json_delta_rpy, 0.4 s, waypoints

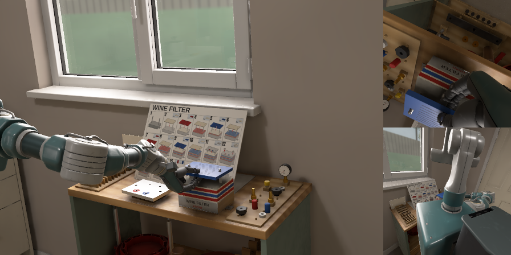R 604 -301 122, 99 12 -6, -6 -1 -100, 5, tips 15 37 125, 23 57 125, 6 57 125, -10 43 56, -22 42 51. Base. Camera -225 -1524 701, 54 80 -27, 82 -57 -7

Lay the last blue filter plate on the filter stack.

{"arm": {"position": {"x": 0.7, "y": 0.6, "z": -2.4}, "rotation": {"roll": -0.9, "pitch": 4.7, "yaw": 0.0}, "grip": 0.08, "thumb": {"thumb_x": -0.2, "thumb_y": -1.9, "thumb_z": 0.2}, "index": {"index_x": -0.2, "index_y": 1.5, "index_z": 0.0}, "middle": {"middle_x": 0.2, "middle_y": 1.6, "middle_z": 0.1}, "ring": {"ring_x": -0.4, "ring_y": -0.5, "ring_z": -0.4}, "little": {"little_x": 0.4, "little_y": 0.0, "little_z": -0.1}}}
